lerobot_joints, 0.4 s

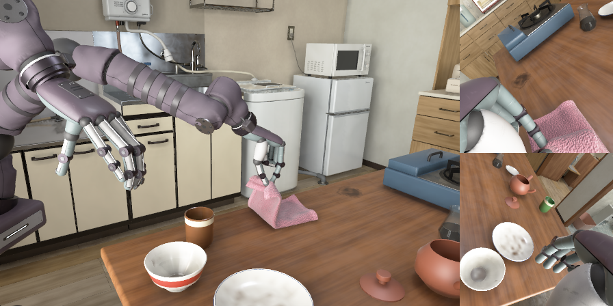R joints -27 10 4 112 -52 45 58, 576 -76 243, 0 0 -100, 100 0 0, 114, tips 15 -24 137, 21 109 141, 4 109 141, -13 110 136, -28 111 118. L joints -22 51 -34 68 -28 34 58, 808 300 108, 9 -2 -100, -79 -61 -6, 0, tips 15 -31 140, 15 -48 141, 7 -37 66, -9 -36 58, -23 -35 52. Torso joints 332. Camera 893 -524 442, -22 93 -30, 97 23 1
{"right_j1.pos": -26.9, "right_j2.pos": 10.2, "right_j3.pos": 4.2, "right_j4.pos": 111.5, "right_j5.pos": -51.9, "right_j6.pos": 44.8, "right_j7.pos": 58.0, "right_grip.pos": 100, "right_thumb_x.pos": 15.1, "right_thumb_y.pos": -24.4, "right_thumb_z.pos": 137.4, "right_index_x.pos": 21.1, "right_index_y.pos": 109.2, "right_index_z.pos": 140.6, "right_middle_x.pos": 3.9, "right_middle_y.pos": 109.5, "right_middle_z.pos": 140.5, "right_ring_x.pos": -12.5, "right_ring_y.pos": 110.0, "right_ring_z.pos": 135.9, "right_little_x.pos": -28.1, "right_little_y.pos": 111.1, "right_little_z.pos": 118.1, "left_j1.pos": -21.8, "left_j2.pos": 51.4, "left_j3.pos": -34.3, "left_j4.pos": 67.8, "left_j5.pos": -27.6, "left_j6.pos": 33.9, "left_j7.pos": 58.3, "left_grip.pos": 0, "left_thumb_x.pos": 14.9, "left_thumb_y.pos": -31.2, "left_thumb_z.pos": 140.4, "left_index_x.pos": 14.8, "left_index_y.pos": -47.8, "left_index_z.pos": 141.4, "left_middle_x.pos": 6.9, "left_middle_y.pos": -37.3, "left_middle_z.pos": 65.6, "left_ring_x.pos": -9.0, "left_ring_y.pos": -36.5, "left_ring_z.pos": 57.8, "left_little_x.pos": -23.3, "left_little_y.pos": -35.4, "left_little_z.pos": 51.8, "t1.pos": 332.2}

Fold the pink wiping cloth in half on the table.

{"right_j1.pos": -26.9, "right_j2.pos": 10.3, "right_j3.pos": 4.2, "right_j4.pos": 111.5, "right_j5.pos": -51.9, "right_j6.pos": 44.8, "right_j7.pos": 57.9, "right_grip.pos": 100, "right_thumb_x.pos": 15.1, "right_thumb_y.pos": -24.4, "right_thumb_z.pos": 137.4, "right_index_x.pos": 21.1, "right_index_y.pos": 109.2, "right_index_z.pos": 140.6, "right_middle_x.pos": 3.9, "right_middle_y.pos": 109.5, "right_middle_z.pos": 140.5, "right_ring_x.pos": -12.6, "right_ring_y.pos": 110.0, "right_ring_z.pos": 135.9, "right_little_x.pos": -28.1, "right_little_y.pos": 111.1, "right_little_z.pos": 118.2, "left_j1.pos": -18.7, "left_j2.pos": 53.7, "left_j3.pos": -32.4, "left_j4.pos": 63.2, "left_j5.pos": -27.8, "left_j6.pos": 35.0, "left_j7.pos": 56.7, "left_grip.pos": 0, "left_thumb_x.pos": 18.0, "left_thumb_y.pos": -64.6, "left_thumb_z.pos": 127.3, "left_index_x.pos": 20.8, "left_index_y.pos": -17.5, "left_index_z.pos": 123.3, "left_middle_x.pos": 6.8, "left_middle_y.pos": -37.3, "left_middle_z.pos": 65.4, "left_ring_x.pos": -9.0, "left_ring_y.pos": -36.0, "left_ring_z.pos": 57.9, "left_little_x.pos": -22.8, "left_little_y.pos": -34.9, "left_little_z.pos": 52.1, "t1.pos": 332.1}
